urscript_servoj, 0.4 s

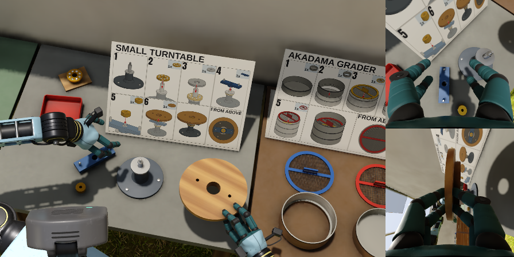R joints -4 29 6 102 122 -63 97, 482 -185 125, 44 89 11, 4 10 -99, 5, tips 18 -11 131, 19 10 130, -19 10 130, -19 -11 131. L joints 87 81 -88 130 -110 54 -60, 490 233 139, 57 -27 -77, -43 -90 0, 69, tips 19 43 131, 19 -43 131, -19 -42 131, -19 42 131. Torso joints 649. Base. Camera -275 -353 1717, 50 21 -84, 50 -87 8
servoj([-0.0772, 0.5041, 0.1082, 1.7850, 2.1254, -1.0933, 1.7007]) # right
rq_move(244) # right
set_thumb([0.018, -0.011, 0.131]) # right
set_index([0.019, 0.010, 0.130]) # right
set_middle([-0.019, 0.010, 0.130]) # right
set_ring([-0.019, -0.011, 0.131]) # right
servoj([1.5149, 1.4155, -1.5383, 2.2682, -1.9125, 0.9397, -1.0507]) # left
rq_move(97) # left
set_thumb([0.019, 0.043, 0.131]) # left
set_index([0.019, -0.043, 0.131]) # left
set_middle([-0.019, -0.042, 0.131]) # left
set_ring([-0.019, 0.042, 0.131]) # left
set_torso([0.649])
set_base([0.000, 0.000, 0.0000])

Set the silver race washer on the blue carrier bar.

servoj([-0.0780, 0.4990, 0.1102, 1.7835, 2.1309, -1.0962, 1.6945]) # right
rq_move(255) # right
set_thumb([0.019, 0.020, 0.111]) # right
set_index([0.018, -0.032, 0.096]) # right
set_middle([-0.019, -0.033, 0.094]) # right
set_ring([-0.019, 0.035, 0.079]) # right
servoj([1.5557, 1.0565, -1.5157, 2.2274, -2.0435, 1.1125, -0.7313]) # left
rq_move(96) # left
set_middle([-0.019, -0.043, 0.131]) # left
set_ring([-0.019, 0.043, 0.131]) # left
